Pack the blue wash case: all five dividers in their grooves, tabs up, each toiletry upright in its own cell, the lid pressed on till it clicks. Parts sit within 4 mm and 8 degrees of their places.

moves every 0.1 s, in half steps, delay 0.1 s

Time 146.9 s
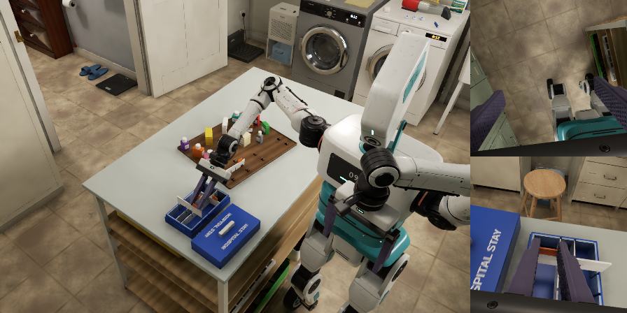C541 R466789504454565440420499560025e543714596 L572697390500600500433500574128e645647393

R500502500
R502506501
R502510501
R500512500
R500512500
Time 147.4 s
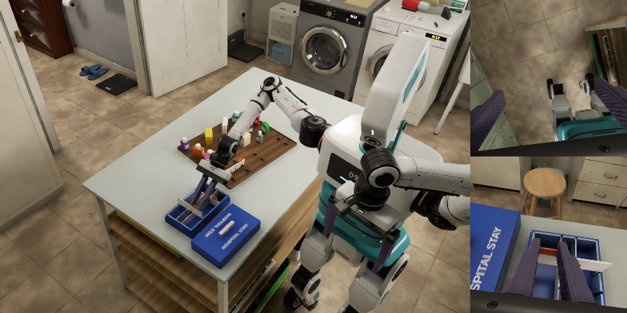C541 R467790505454565440420499560025e543714596 L572697390500600500433500574128e645647393

R500512500
R500510500
R500510500
R500512500
R500514500499500497500
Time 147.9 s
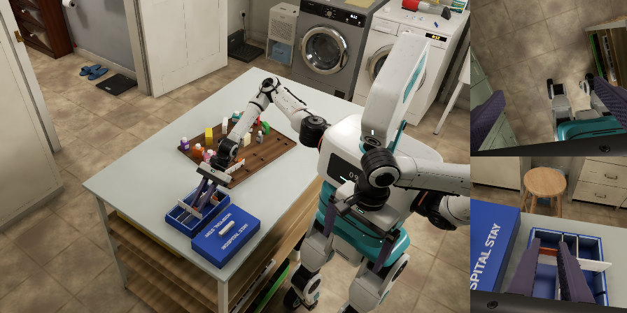C541 R467793504454565440420498560025e541714595 L572697390500600500433500574128e645647393

R500512500
R502512501
R502512501
R500512500
R500512500
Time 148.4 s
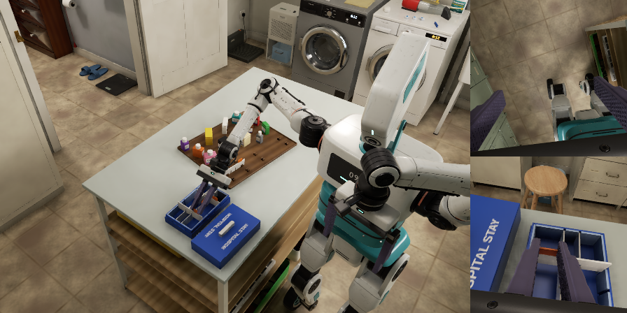C541 R467797504454565439420499560025e540715595 L572697390500600500433500574128e645647393

R500510500
R502510501
R500514500
R500512500
hold
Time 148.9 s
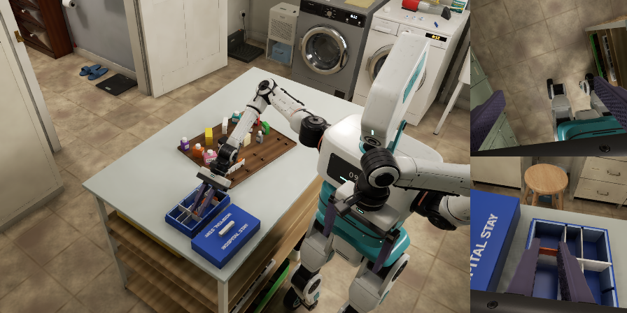C541 R467800504454565440420500560025e538716594 L572697390500600500433500574128e645647393

hold
R502500501500500500511
hold
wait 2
R500500500
hold
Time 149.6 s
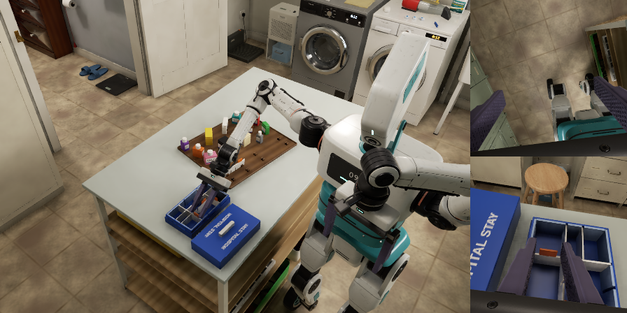C541 R467800505455565440420500560036e538716594 L572697390500600500433500574128e645647393

hold
R500488500
R500470500
R500460500505500496500e513494506
R498458499512500491500e507496504
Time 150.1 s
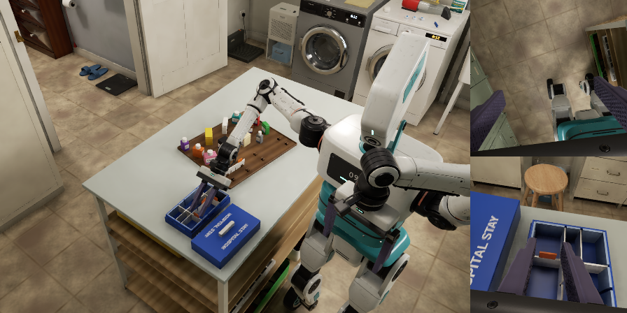C541 R467797505454565440420500560036e539714595 L572697390500600500433500574128e645647393

R498470499521500485500
R501496498528500477500
R500506500534500474500
R499508502537500473500
R501508503535500472500
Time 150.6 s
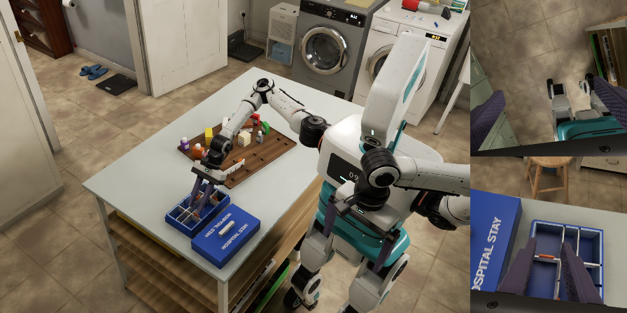C541 R467792504467584456420500560036e533713591 L572697390500600500433500574128e645647393

R503506502535500472500
R501504503537500473500
R501504503537500473500
R503502502531500476500
R502500501524500484500
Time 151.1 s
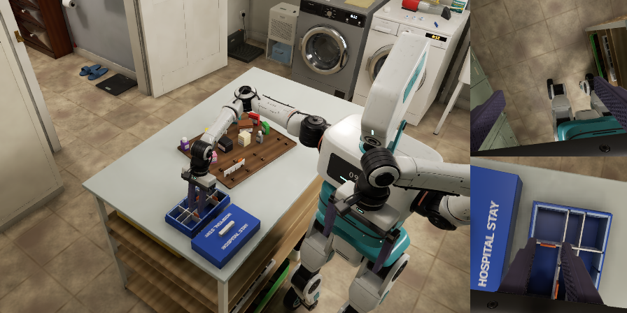C541 R467793505491599488420500560036e513713575 L572697390500600500433500574128e645647393

R501500503515500490500
hold
hold
hold
hold
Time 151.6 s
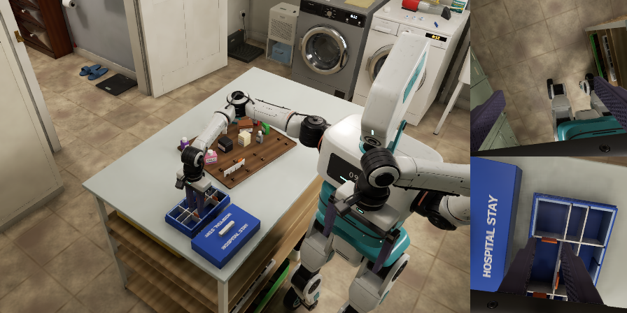C541 R467793505500600500420500560036e508713568 L572697390500600500433500574128e645647393

hold
R499502502
hold
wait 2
B495500500
B483500500
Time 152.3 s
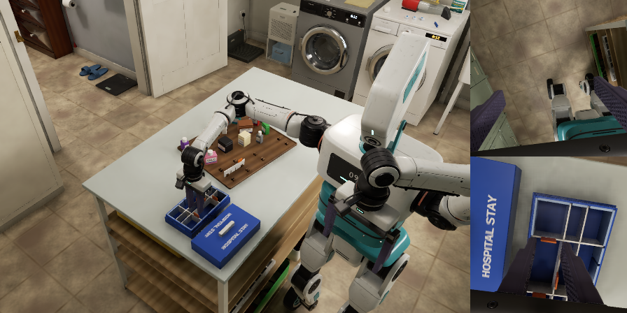C541 R467794506500600500420500560036e508713568 L572697390500600500433500574128e645647393

B467500500
B455500500
B448500500
B448500499
B453500499
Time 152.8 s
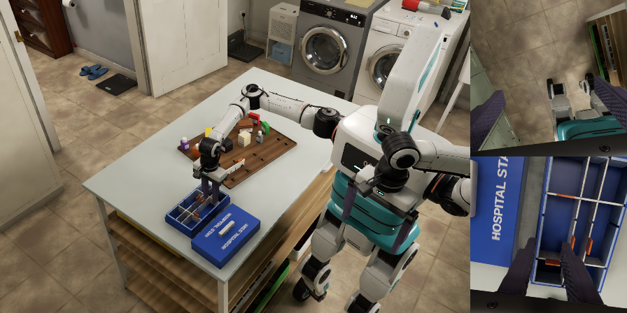C541 R483793520500600500420500560036e522713580 L588697405500600500433500574128e659647406

B464500500
B479500500
hold
hold
hold
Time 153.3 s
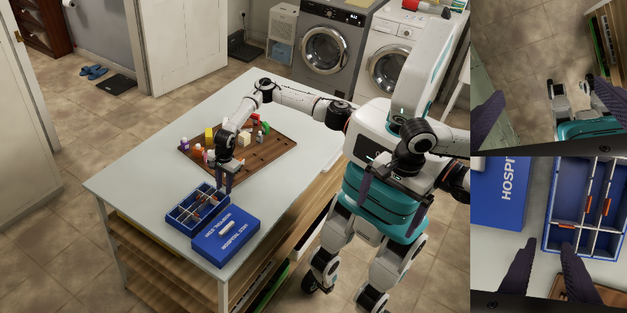C541 R493793530499600499420500560036e534713592 L598697414500600500433500574128e671647417

hold
hold
hold
hold
R506500520500502500489
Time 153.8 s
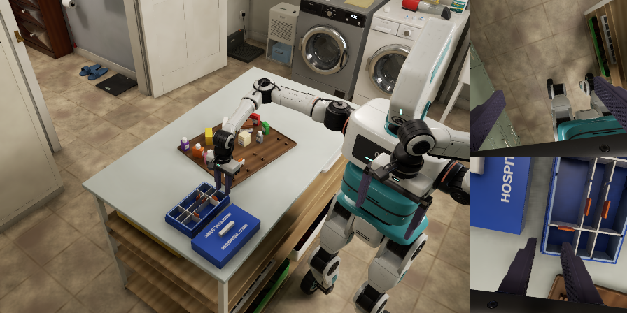C541 R493794529500600500420500560036e534713591 L597697413500600500433500574128e671647416

R514500543500504500500
R523500570500506500500
R530500590500508500500
R535500605500510500500
R538500614501510498500
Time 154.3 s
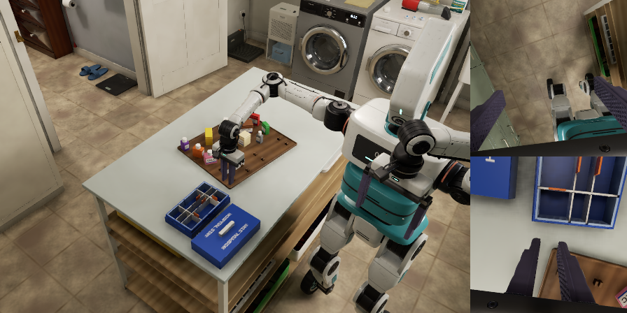C541 R499794547499600499423500564025e543713603 L598697414500600500433500574128e671647416

R539500617501510498500e587498564
R538500614501512498500e588500555
R536500606501510498500e582498542
R532500594501508498500e572496532
R524502573501508498500e553498520
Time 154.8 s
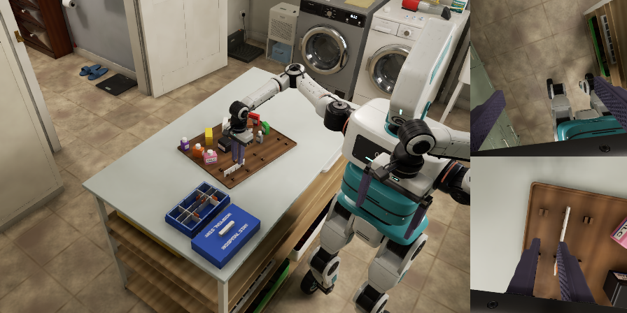C541 R509793578500600499430500571025e568712619 L598697414500600500433500574128e671647416

R515502549e533500511
R507500523
hold
hold
R500500500
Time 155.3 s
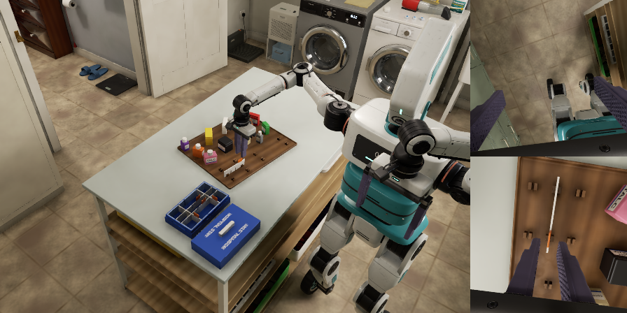C541 R512793587500600500432500573025e576712622 L598697414500600500433500574128e671647416

hold
hold
hold
R498500499
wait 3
R498514499
R497530498
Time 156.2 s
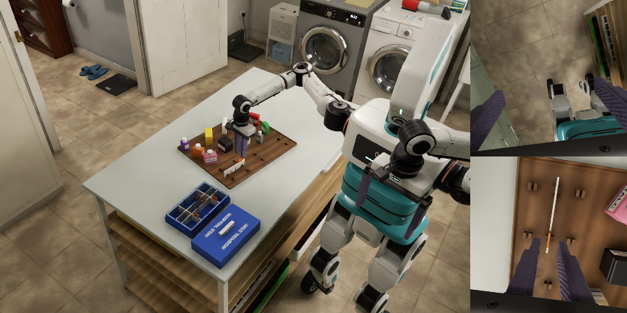C541 R512793587500600500432500573025e576712622 L598697414500600500433500574128e671647416

R498540499
R500544500
R500540500
R500532500
R500518500
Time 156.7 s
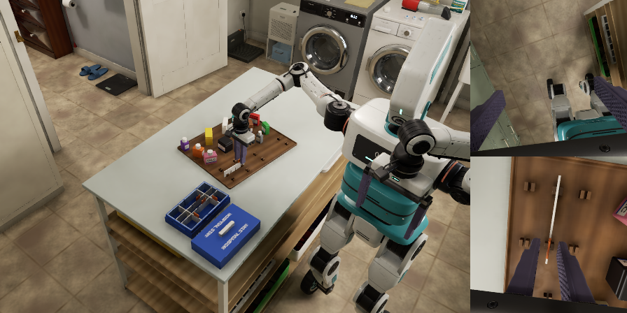C541 R511804586501600500432500573025e573712621 L598697414500600500433500574128e671647416

hold
hold
R500500500502500501475
Re502506504
hold
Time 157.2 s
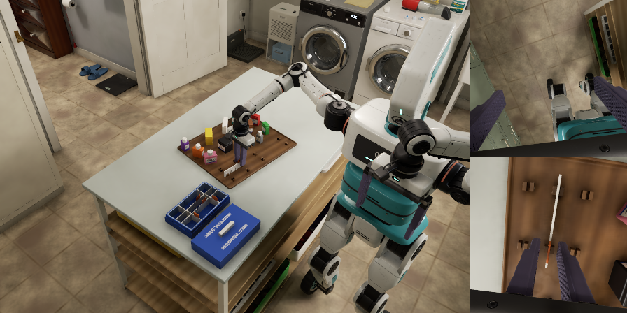C541 R511806586500600501432500573025e572712621 L598697414500600500433500574128e671647416

hold
hold
hold
hold
hold
R501480498
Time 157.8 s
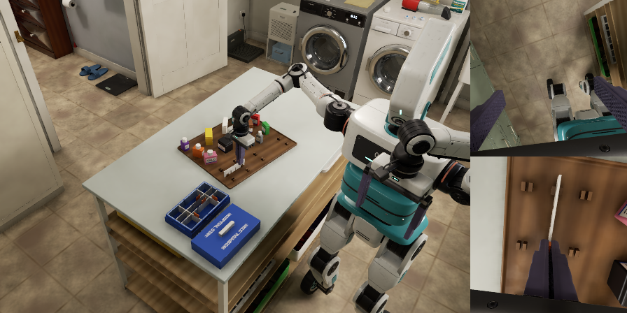C541 R511806586500600501432499573002e572712621 L598697414500600500433500574128e671647417

R500458496498502499500
R492436481498510499500
R481424463500520500500
R465442434500536500500e449504483
R452468410500550500500e421508464
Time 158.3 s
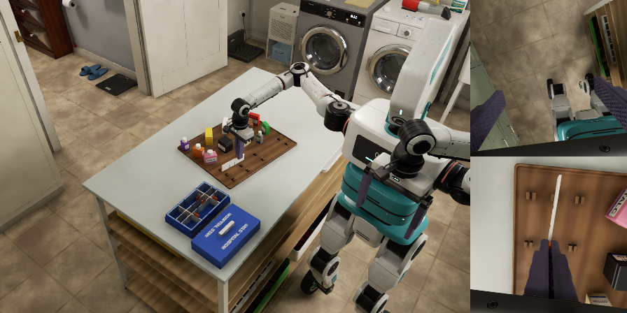C541 R509793582500600500438500578002e572711621 L598697414500600500433500574128e671647417

R445486397500556500500e405506452
R445496394500556500500
R445498394500556500500
R445498394499558502500
R445498394501558503500
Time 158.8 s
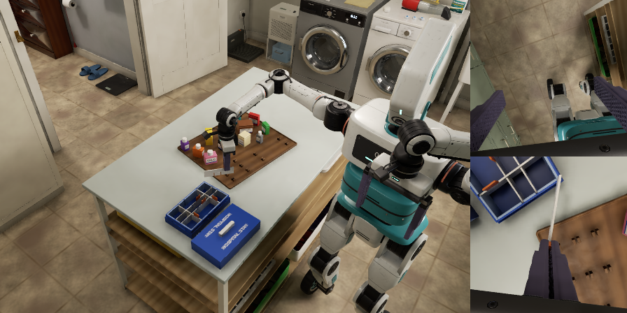C541 R495789555501600501485500599002e547713607 L598697414500600500433500574128e671647417

R445498394501558503500
R446498395499558502500e434496409
R445498397499556502500e443494405
R448498403499552502500e453498404
R456502418499546502500
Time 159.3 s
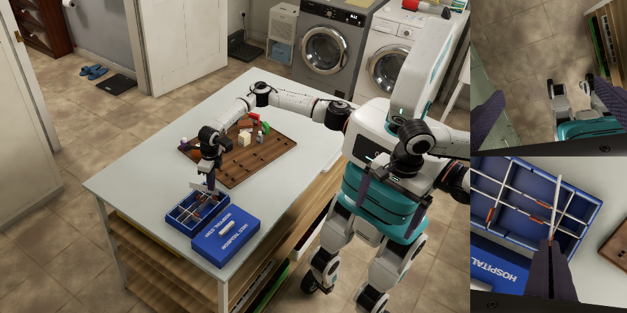C541 R480788525501600501539499592002e528712581 L598697414500600500433500574128e671647416

R470512445499530502500
R485524475501516503500
R492518493
R498506499
hold
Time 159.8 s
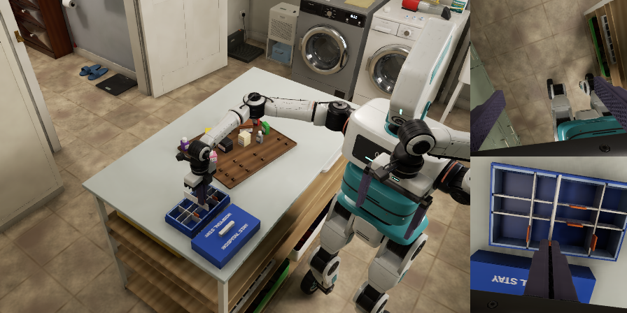C541 R473792512500600501561499579002e523714567 L598697414500600500433500574128e671647416

hold
R499502502
R499504502
R496508502
R496510502
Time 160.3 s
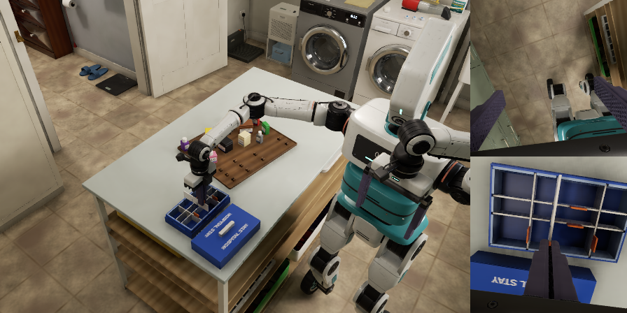C541 R473792512500600501561499579002e523714567 L598697414500600500433500574128e671647416

R499510502
R500510500
R500512500
R501512498
R501512498
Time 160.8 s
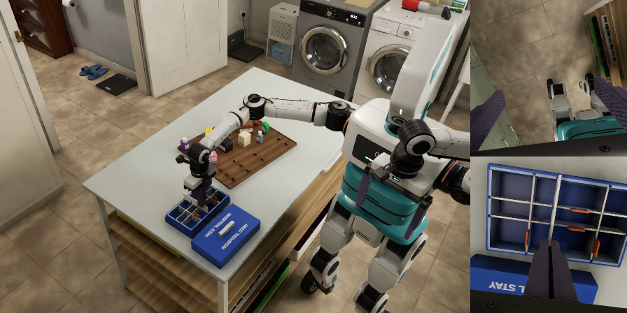C541 R473795513500600501561499579002e523715566 L598697414500600500433500574128e671647416

R500510500
R500510500498500499500
R500512500
R500516500
R501516498
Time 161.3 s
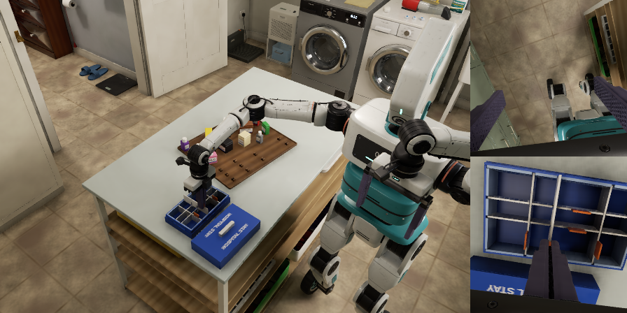C541 R472798513501600500561500580002e523716566 L598697414500600500433500574128e671647416

R501512498
R501510498
R500510500
R500512500
R501512498
